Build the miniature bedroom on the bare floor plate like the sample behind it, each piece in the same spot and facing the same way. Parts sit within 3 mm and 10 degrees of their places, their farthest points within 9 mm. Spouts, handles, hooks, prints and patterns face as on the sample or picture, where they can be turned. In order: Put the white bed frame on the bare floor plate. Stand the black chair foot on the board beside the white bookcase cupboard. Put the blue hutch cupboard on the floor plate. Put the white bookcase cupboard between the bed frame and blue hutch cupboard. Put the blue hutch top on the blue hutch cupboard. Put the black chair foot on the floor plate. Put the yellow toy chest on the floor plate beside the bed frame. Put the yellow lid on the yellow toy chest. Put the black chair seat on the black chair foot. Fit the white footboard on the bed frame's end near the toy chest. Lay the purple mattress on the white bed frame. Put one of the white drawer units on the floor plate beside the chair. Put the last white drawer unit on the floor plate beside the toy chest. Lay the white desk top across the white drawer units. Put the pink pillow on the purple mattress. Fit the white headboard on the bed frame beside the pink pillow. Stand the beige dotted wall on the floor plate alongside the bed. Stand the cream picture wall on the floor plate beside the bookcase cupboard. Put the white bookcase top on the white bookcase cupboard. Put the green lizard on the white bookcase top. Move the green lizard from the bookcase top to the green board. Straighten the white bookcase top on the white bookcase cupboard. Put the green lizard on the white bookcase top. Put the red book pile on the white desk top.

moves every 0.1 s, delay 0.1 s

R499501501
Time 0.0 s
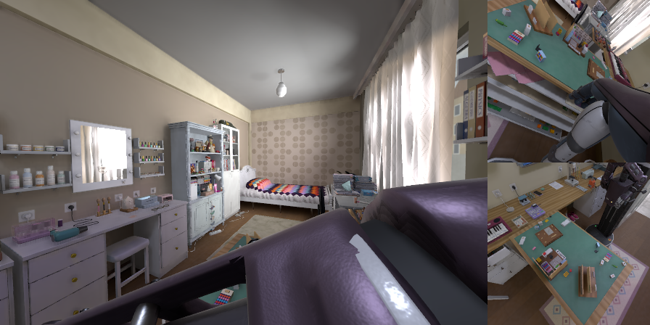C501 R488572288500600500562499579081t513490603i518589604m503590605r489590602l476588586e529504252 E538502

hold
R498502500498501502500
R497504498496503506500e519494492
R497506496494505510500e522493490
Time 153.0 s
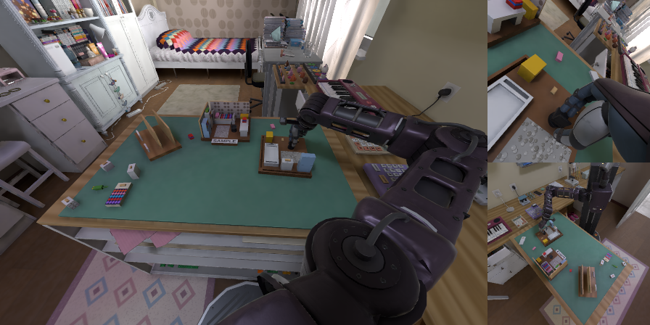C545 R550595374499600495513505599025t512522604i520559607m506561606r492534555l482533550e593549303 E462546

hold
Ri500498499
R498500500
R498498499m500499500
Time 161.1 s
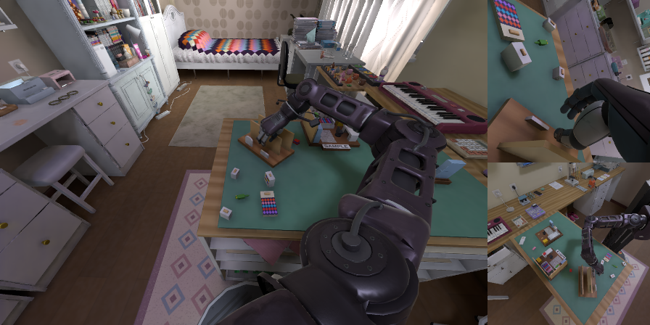C545 R524592369482594527416500446021t512523604i520556605m505557605r492534555l482533550e584554316 E462546

R497510499501489501500
R499512499501493501500
R500509499500496500500
hold
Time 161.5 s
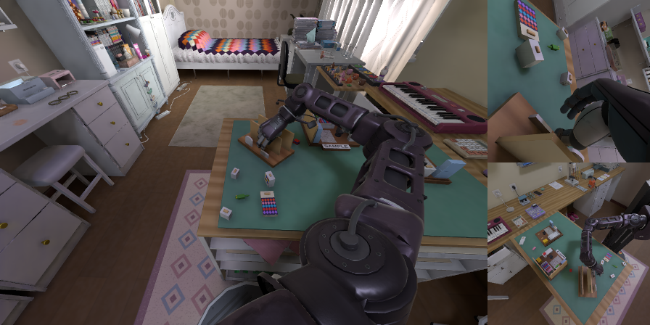C545 R524595368478594526423500436021t512522604i520556605m505557605r492534555l482533550e583555317 E462546

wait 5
R500501499
hold
hold
hold
R500508500501501501500
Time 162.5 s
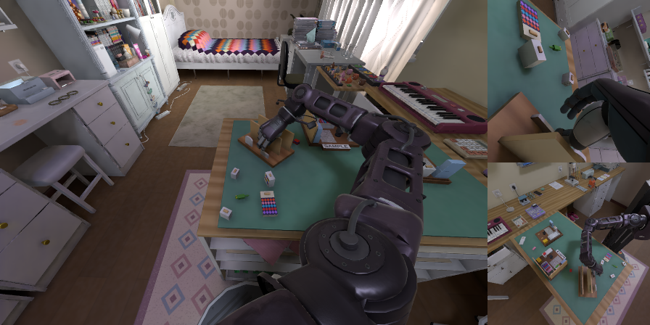C545 R524596368478594526423500436021t512522604i520556605m505557605r492534555l482533550e582555318 E462546

R501515501
R501517500
R499517500
R499515499
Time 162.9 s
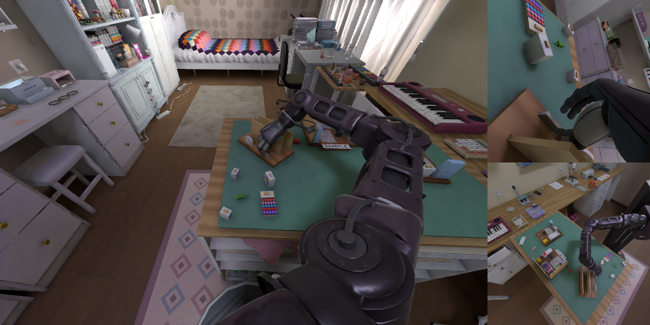C545 R524600369478594527423500437021t512522604i520556605m505557605r492534555l482533550e582556317 E462546

R500513499
R500508499
hold
hold
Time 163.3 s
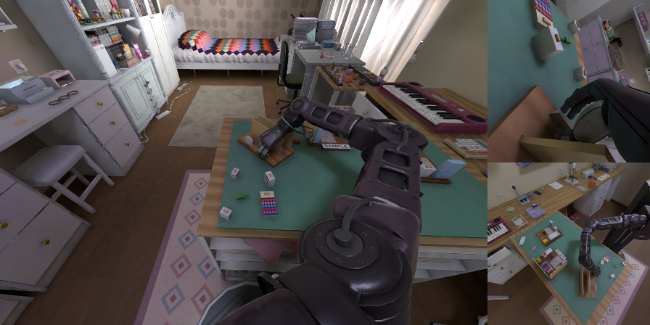C545 R524606369477594527423499437021t512522604i520556605m505557605r492534555l482533550e582557317 E462546

hold
Rt500504500i500495500m500495500
hold
Rt500504500i500495500m500495500
Rt500503500i500495500m500495500
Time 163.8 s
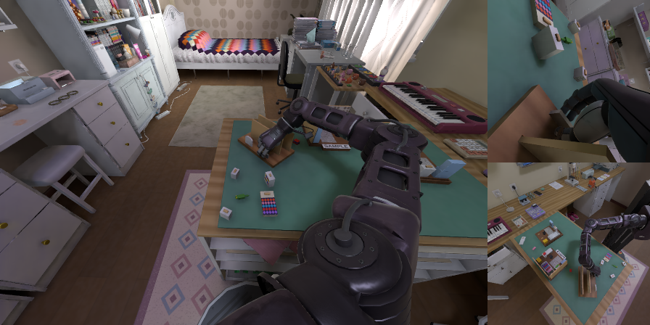C545 R524606369478594527423500437014t512526604i520552605m505553605r492534555l482533550e582557317 E462546

Rt500503500i500495500m500495500
Rt500503500i500495500m500495500
Rt500504500i500494500m500494500
Ri500494500m500494500
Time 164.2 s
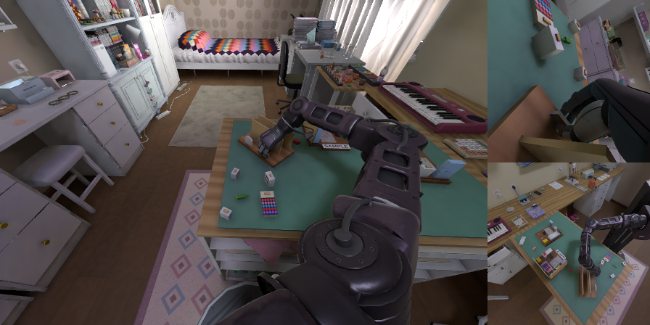C545 R524606369478594527423500437006t513529604i520547606m505547606r492534555l482533550e582557317 E462546

Rt500504500i499499499m500499499
Rt500503499i499497498m500498498
Rt501509497i498495498m500496497r500500498l500501499
Rt501513495i498492497m499492496l501500498
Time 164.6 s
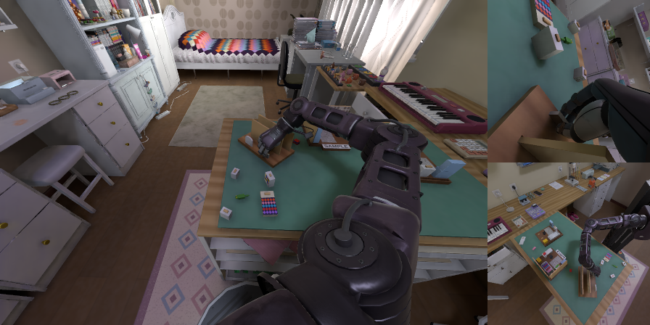C545 R524606369478594527423500437003t513530604i520546606m505546606r492534555l482533550e582557317 E462546

R500498499r500500497
R500492500i498491497l501500498
R500489500r500500498l500500498
R499489499r500500498
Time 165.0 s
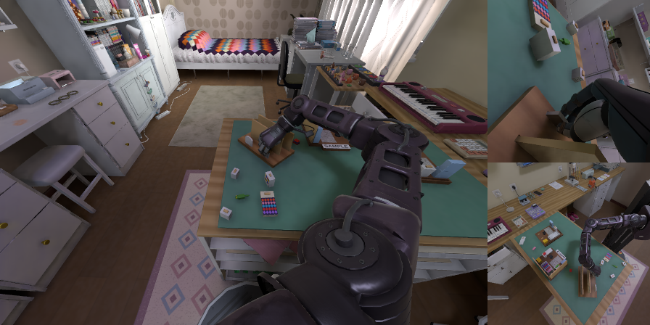C545 R524603369477594527423500437001t512531604i520545606m504545605r492533552l483533547e582557317 E462546

R499492499r500500498l500500498
hold
Ri498493497r500500498l500501498
hold
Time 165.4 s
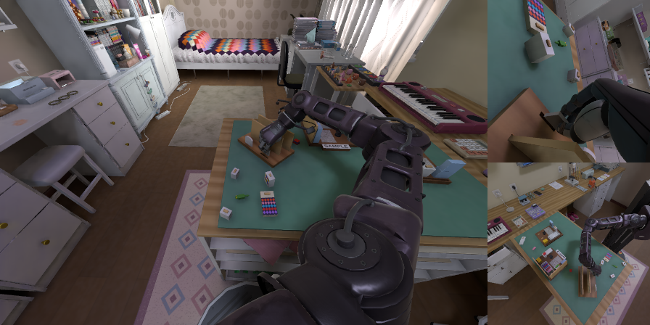C545 R524600369478594527423500437001t512531604i520544606m504545605r492533550l482533545e583556317 E462546

hold
Rr500501499l500501499
R499498499
R499487499500503501500
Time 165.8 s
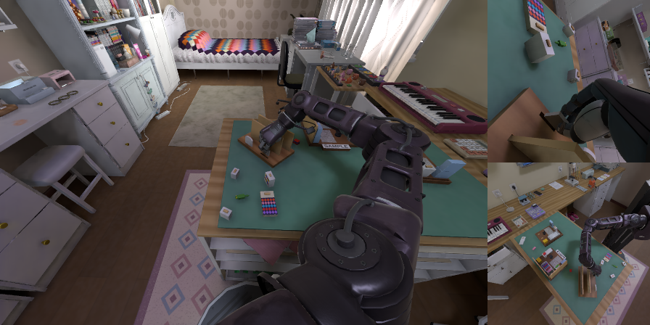C545 R524601369478594527423500437001t512531604i520544606m504545605r492534549l482534544e583556317 E462546

R501474499501505501500
R506462499501509500500t502513495m500494497r499501499l500501499
R511457499500512500500
R519461499500515500500
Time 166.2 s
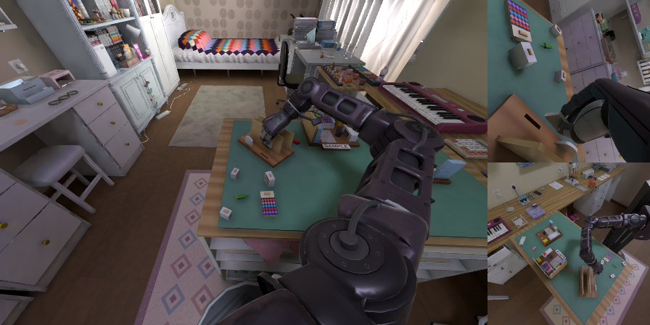C545 R526588369480593530417500445001t512531604i520544606m504545605r492535548l482535543e585553315 E462546

R526468500500517500500
R531477500501518500500
R533487500501518500500e518492478
R534495500501519500500
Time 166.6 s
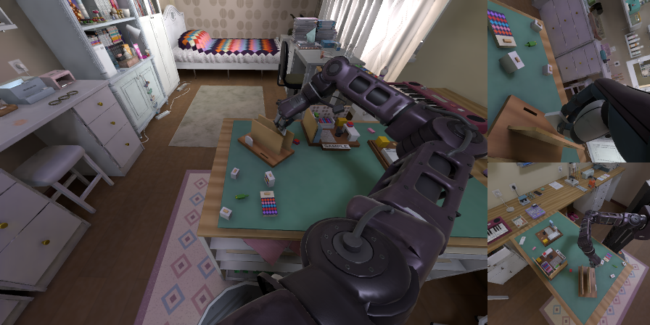C545 R538575369488593535405500467001t512531604i520545606m505545605r491535547l482536543e591548308 E462546

R534500501500519500500
R534503500500519500500
R533505500501518500500
R533505501501518500500
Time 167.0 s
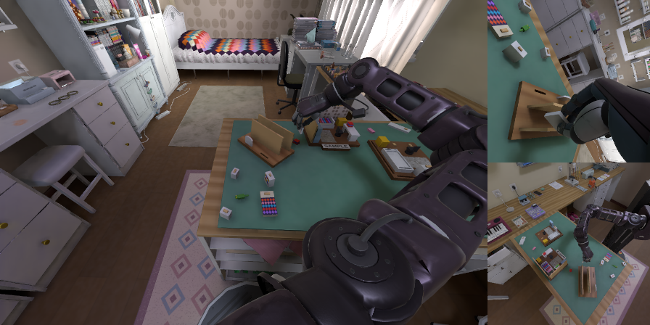C545 R553575370497593537400499495001t512531604i520545606m505545605r491535547l482536543e598545297 E462546

R533505501501518499500
R533506501501519499500
R533506501501519499500
R534506501500519500500
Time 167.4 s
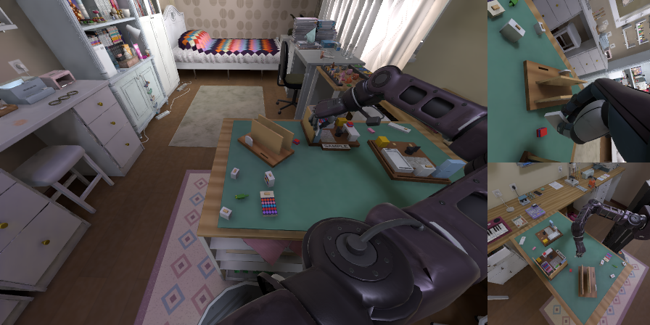C545 R568577370508592538403499523001t512531604i520545606m505545605r491535547l482536543e602542288 E462546

R534506501500518500500
R533506501501518499500
R533506501501519499500
R534505502501519499500
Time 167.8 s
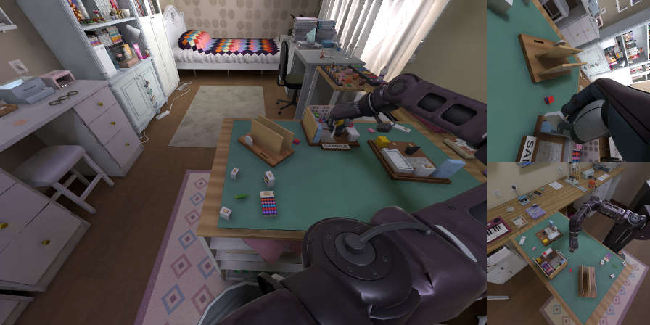C545 R584579371518592534413499548001t512531604i520545606m505545605r491535547l482536543e604539281 E462546

R533506502500518499500
R533506502500518499500
R533506502500519499500
R533506501501519499500
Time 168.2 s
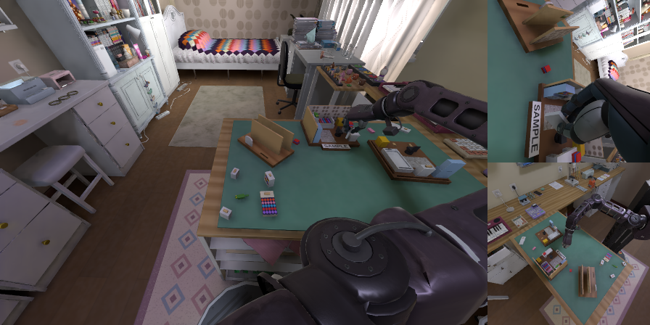C545 R599581371527592528429499570001t512531604i520545606m505545605r491535547l482536543e604537278 E462546

R533505501501519499500
R533505502500519499500
R533506502500518499500
R533506502501518499500
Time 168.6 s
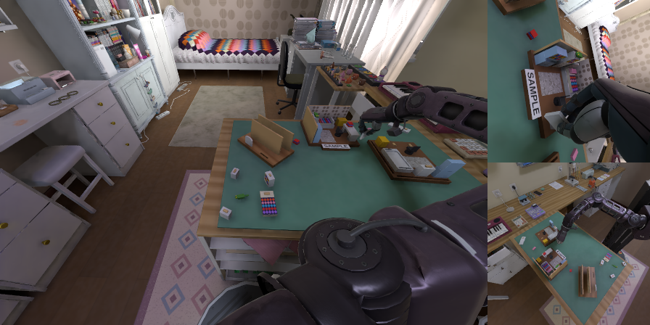C545 R614583372535592520452499588001t512531604i520545606m505545605r491535547l482536543e604534278 E462546

R534506502500519499500
R534505502500519498500
R533505502500518498500
R533507502500518499500
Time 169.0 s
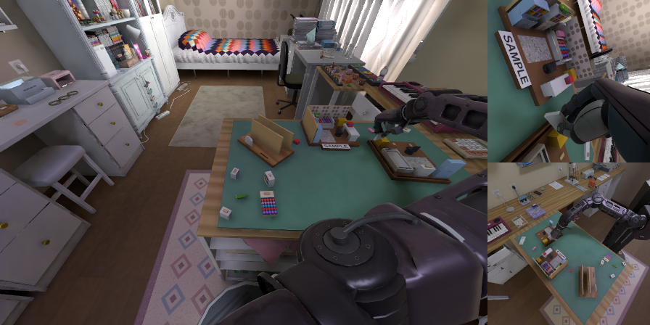C545 R630586372540591510477499597001t512531604i520545606m505545605r491535547l482536543e602533282 E462546

R533508502500518499500
R531511502500518499500
R527515502500516498500
R518520502500511498500
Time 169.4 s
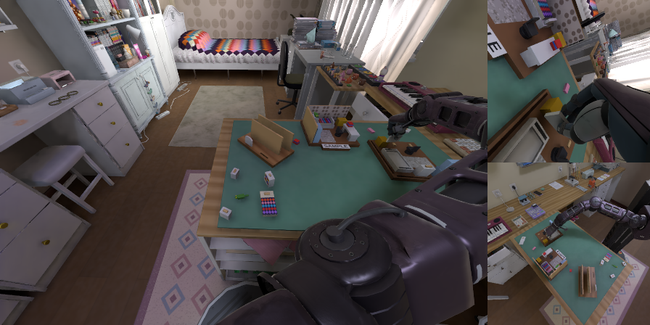C545 R644590373541591499504500600001t512531604i520545606m505545605r491535547l482536543e600535289 E462546

R509521501500507499500
R502514500
hold
hold
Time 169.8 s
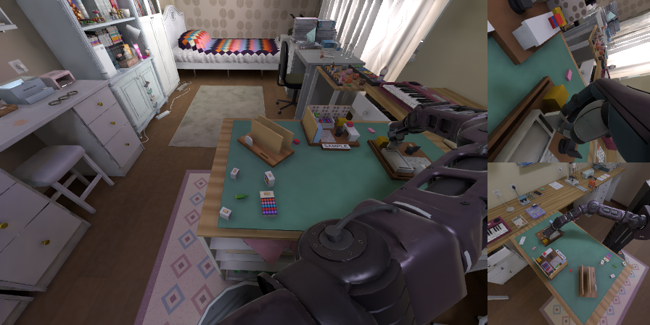C545 R648596373542591495512500599001t512531604i520545606m505545605r491535547l482536543e599539294 E462546

hold
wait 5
R498503499501499500500
R498506498502498500500
R499505498
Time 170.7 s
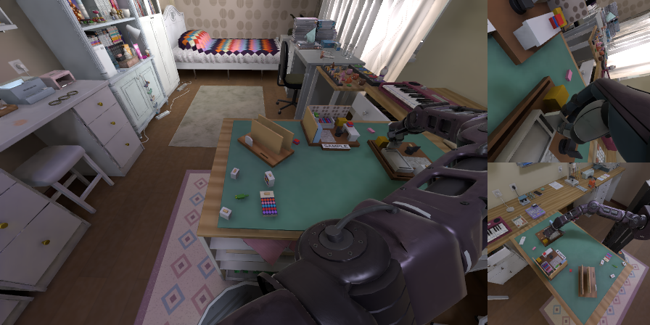C545 R648597373542591496512499599001t512531604i520545606m505545605r491535547l482536543e599539294 E462546

R499504499
R498503500
R498503500
R497503500
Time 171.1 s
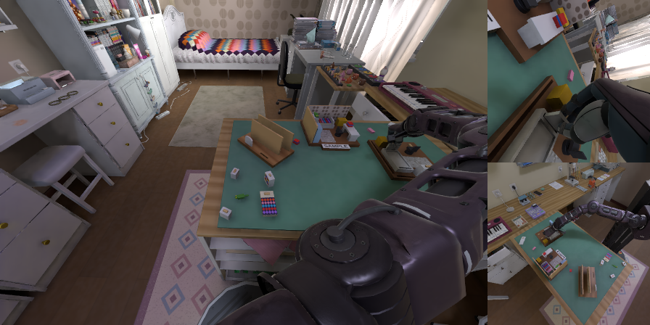C545 R648598373542591497511498599001t512531604i520545606m505545605r491535547l482536543e599540294 E462546

R497503500
R498503500500500502500t501512496i498492497m500494498r500501499
R499503500500500505500
R500503500500499506500
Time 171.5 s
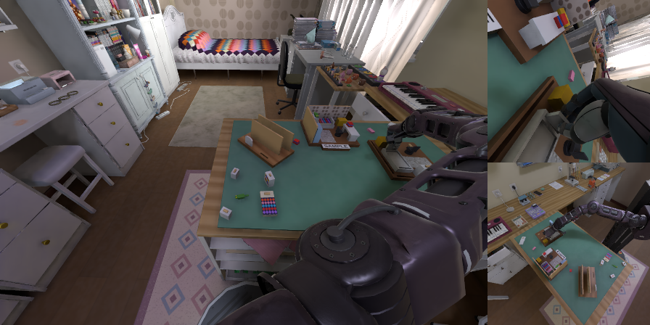C545 R648599373541591498511498599001t512531604i520544606m505545605r491535547l482536543e599541294 E462546

R500503499500499505500
R499503499501500504500
R499503500501500503500
R499503500500500502500
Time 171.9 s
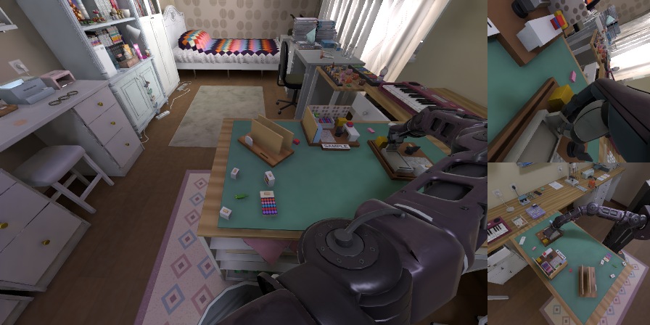C545 R649599373534594499510497599001t511531604i520544606m505545606r491536547l482536543e600544294 E462546

hold
hold
R498502499500500495500
R497502499500501491500
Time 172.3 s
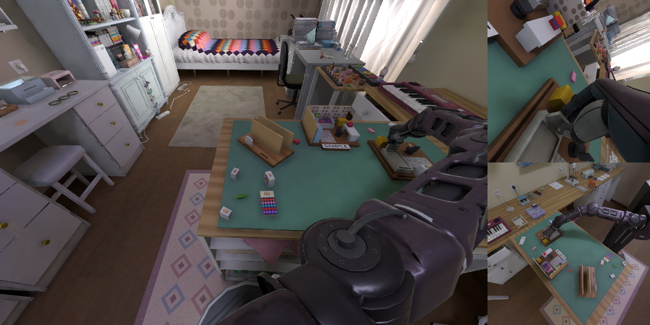C545 R649600373533594499511497599001t511531604i520544606m505545606r491536547l482536543e600544294 E462546

R496502499500501493500
R496502499500500498500
R497502499500500503500
R498503499501500506500t503513496m500494497
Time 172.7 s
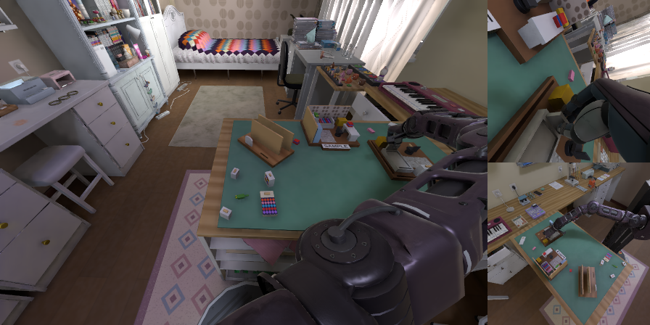C545 R648600373541591499511496599001t511531604i520544606m505545606r491536547l482536543e599541294 E462546

R499503500501500507500
R499503500500500506500
R500504500500499505500
R499504500500499504500
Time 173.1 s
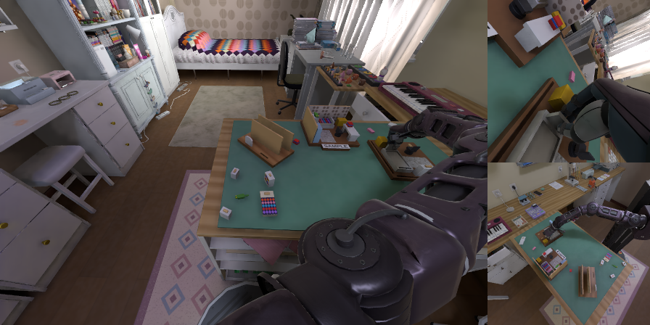C545 R649600373532595500511496599001t512531604i520544606m505545606r491536547l482536543e600545294 E462546

hold
hold
R498504500t504517493i498491496m499492496r500500501
Rt505528485i496485492m499486492l501499501
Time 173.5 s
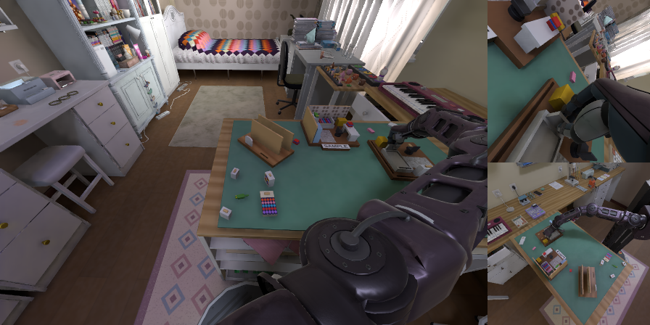C545 R649600373529596501511496599001t512531604i520544606m505545606r491536547l482536543e600546294 E462546

Rt507536478i495480489m498482489
R498504500m499482488
R497506499
R497509499m498481488l500500499
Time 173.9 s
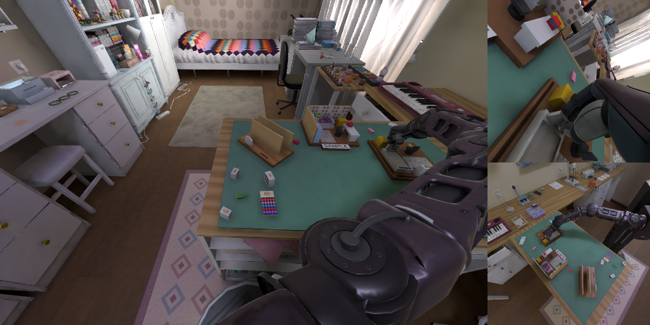C545 R649600373529596501511496599000t512533603i520544605m505545606r491536548l482535543e600546295 E462546

R497510499r500501499
R497510499
R497509499499500499500
R497511499
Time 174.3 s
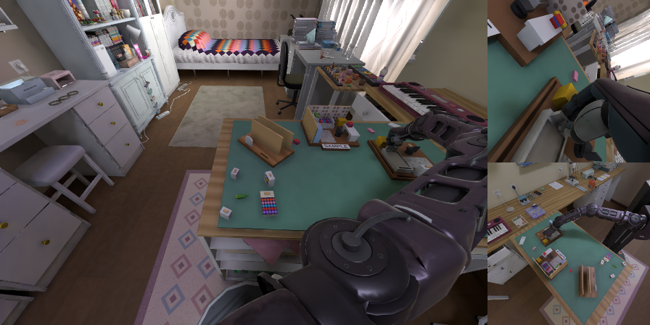C545 R649602373530595501511495599000t511533603i520544605m505545605r492536547l482535543e600547295 E462546

hold
hold
hold
R498507500t503519492i498489496m499490495
R498503500t500501500i500499500m500499500
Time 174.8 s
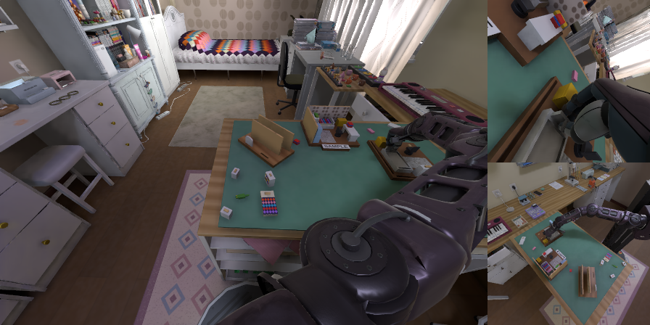C545 R649602373531595501511495599000t511533603i520544605m505545605r492537547l482535542e600547295 E462546

R498502500t500498500i500502500m500502500
R498502499t500497500i499505500m500504500
R498501499t501495499i501510500m500508499r500500501l500500501
R499498499500500500500t501494500i500509499r500498505l500499502
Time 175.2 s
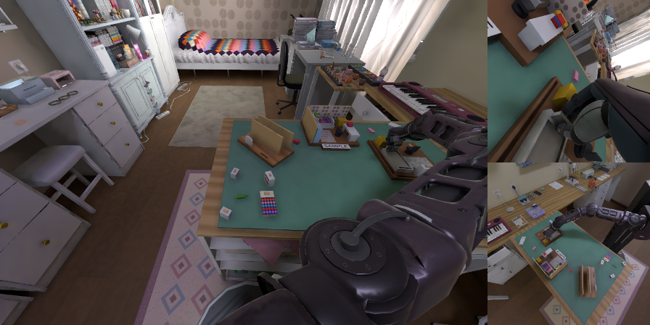C545 R648602372530595500511496599005t511529604i520547606m505548606r492537547l482535542e600546294 E462546

R499493499t501497501m500504500r500499503l500498505
R498489499i499500500r500498505l500499503
R498489499m500499500r500500503l500500502
R498491499t501501500l501500501
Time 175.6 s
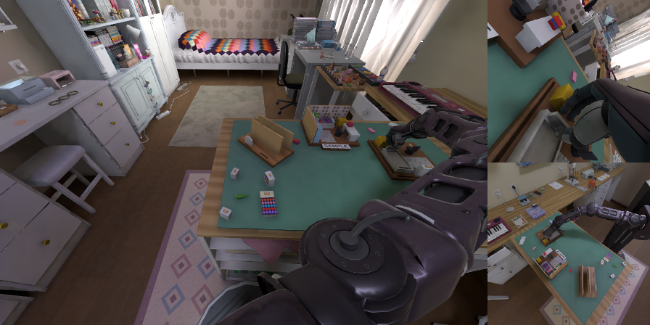C545 R648599372530595500511496599016t512525604i520554605m505553605r492535551l482533546e600545293 E462546

R499495500i500499500r500500502
Rl500500501
Rl500500501
Rr500500501l500500501
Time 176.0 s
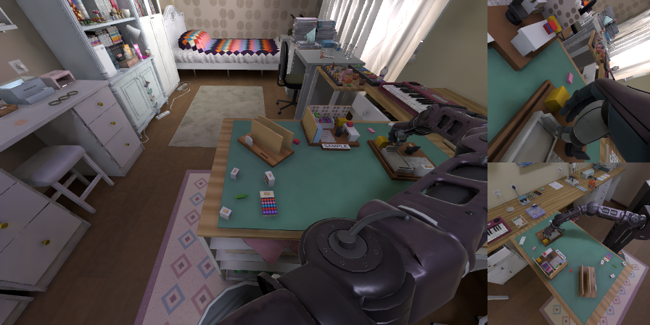C545 R649597372530595500511496599014t513526604i520553605m505552605r492535554l482533547e600544293 E462546

R497499498t500494500i500506500m500506500l500500501
R489492495500496501500t500482500i500518500m500518500r500499501l500500501
R480485491500492501500t500478500i500521500m500522500l500500501
R469486485500488502500i500516500
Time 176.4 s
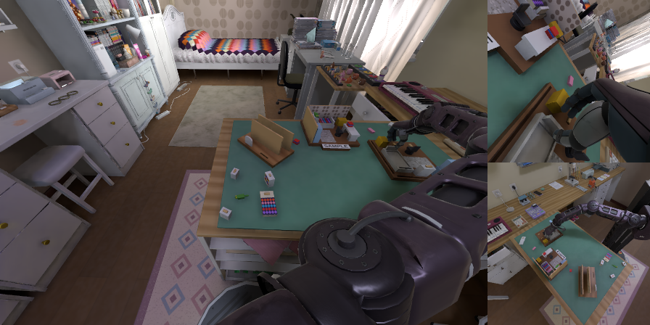C545 R646595371529596501507496600034t513516605i520563606m505563605r492534555l482533549e601542291 E462546

R460492481500484503500l501500501e508482468
R455498479499482504500
R452501478499482504500
R451503478499481504500
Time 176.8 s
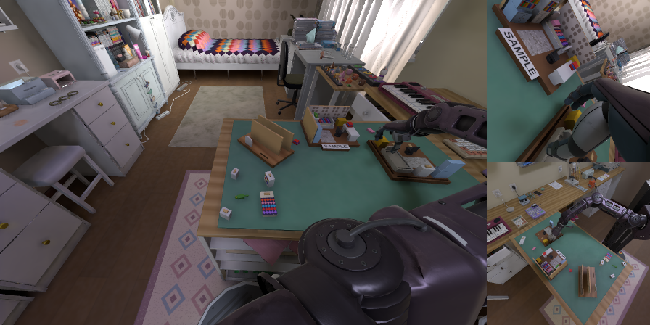C545 R629591364525597507484497599059t513504604i520575606m505575605r492534556l482533550e604535278 E462546

R451503479498481503500
R451503479498481503500
R451503479498481504500
R451503479498481504500
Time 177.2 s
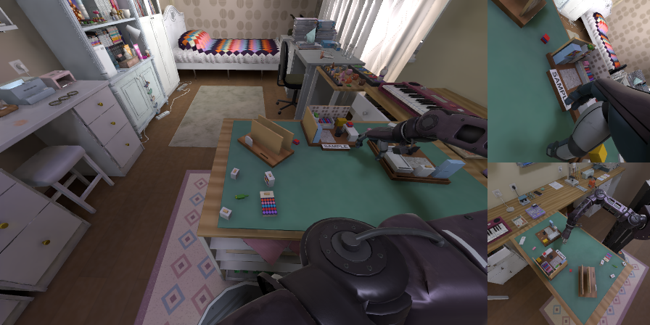C545 R606592354517598512455497589059t513503604i520575606m505575605r492534556l483533550e606534265 E462546

R451503479497481503500
R452503479497481503500
R451503479497481503500
R451503480497482503500e500500498
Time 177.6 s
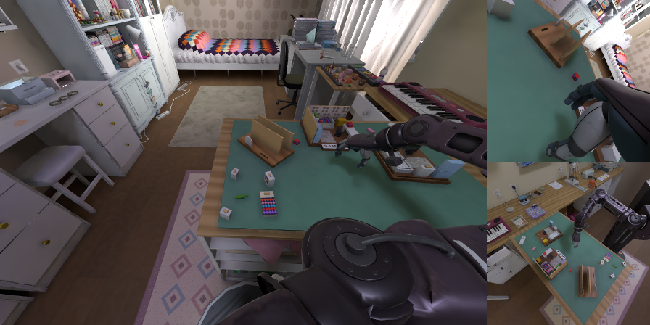C545 R588593346511599512435498576059t513503604i520575606m505575605r492534556l482533550e606536261 E462546

R452503480497482503500
R452503480497481502500
R451503480497481502500
R451503480496481502500
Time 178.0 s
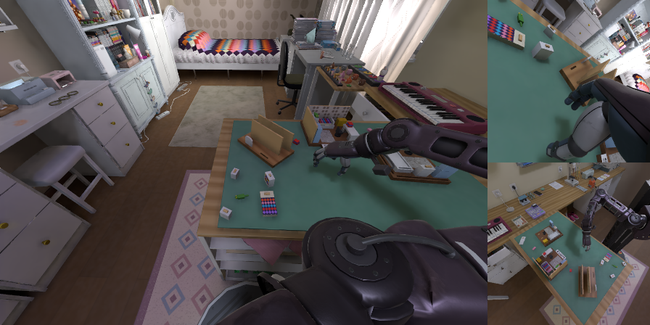C545 R567594337506599511417499556059t513503604i520575606m505575605r492534556l482533550e606536261 E462546

R452503480496481501500
R452503480497482501500
R452504480497482501500
R452503480496482501500
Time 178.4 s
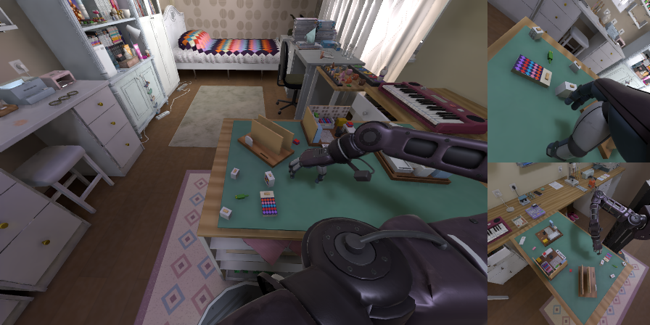C545 R547595328502600507405500531059t513503604i520575606m505575605r492534556l482533550e606536267 E462546

R453504480496482501500
R455508481497483500500
R460512483497485500500
R472518489498489500500
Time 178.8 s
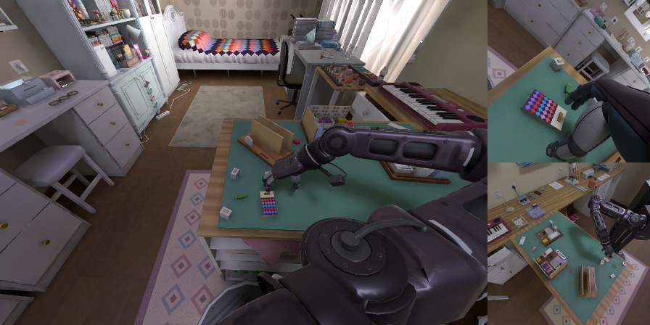C545 R528597320501600502400500505059t513503604i520575606m505575605r492534556l482533550e604538282 E462546

R485521494499494500500
R494514497499497501500
hold
R499502499500500500500
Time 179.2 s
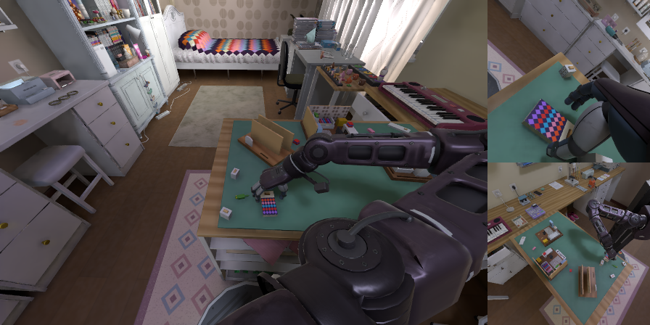C545 R522603317500600500400500496059t513503604i520575606m505575605r492534556l483533550e601541291 E462546

hold
R499501500
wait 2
R499501500
R500501501
hold
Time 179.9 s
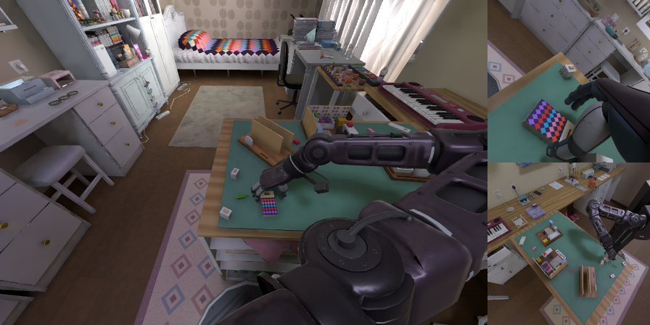C545 R522603318500600500400500496059t513503604i520575606m505575605r492534556l483533550e601541291 E462546

hold
hold
R498508498
R497515497
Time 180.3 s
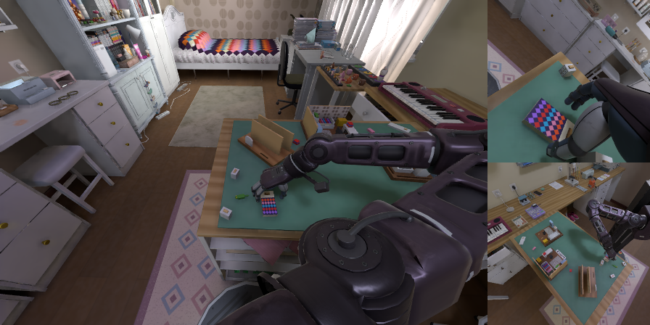C545 R522603318500600500400500497059t513503604i520575606m505575605r492534556l482533550e601541291 E462546

R498517498
R499514499
R499509499
hold
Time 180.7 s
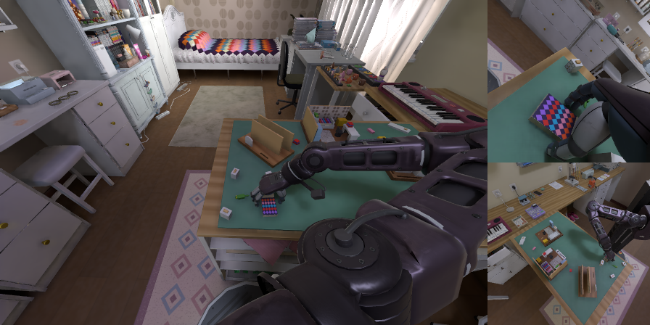C545 R522609317500600500400500496059t513503604i520575606m505575605r492534556l482533550e600542293 E462546

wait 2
Rt500506500i500497500m500495500
hold
Rt500506500i500497500m500495500
Rt500505500i500497500m500495500
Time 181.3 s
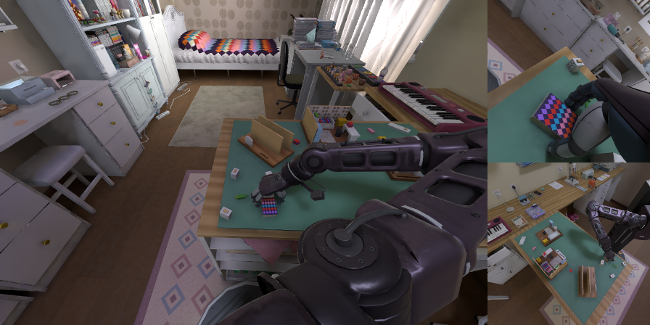C545 R522610317500600500400500496052t513507604i520573606m505572605r492534556l482533550e600542294 E462546

Rt500505500i500496500m500495500
R499501500t500504500i500496500m500495500
Rt500504500i500496500m500495500
Rt500499500i500495500m501500500
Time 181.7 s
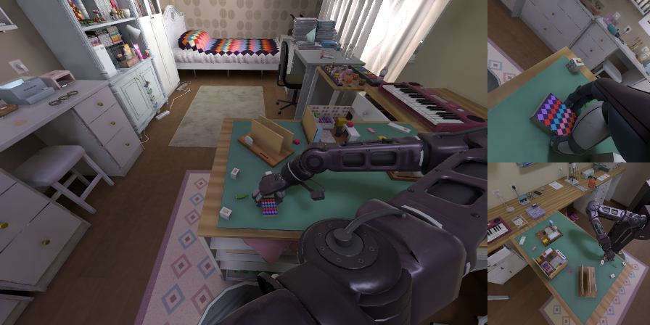C545 R522610317500600500400500496043t513512604i520569606m505566605r492534556l482533550e600542294 E462546

Ri500495500
Ri500495500m500501500
Rt500504500i500499500m500498500
Rt501510499i500498499m500495499r500500499l500500499
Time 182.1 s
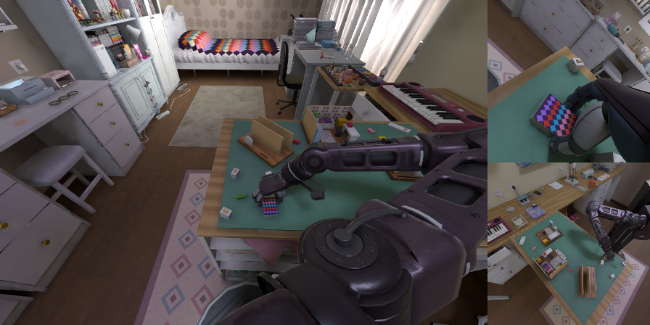C545 R522610317500600500400500496042t513511604i520564606m506566605r492534556l483533550e600542294 E462546

Rt501516498i500495499m500493498r500500497l500500498
Ri499493499
R499497500t501514498i499492499m499493499l500500498
R499489500r500500498l501500498
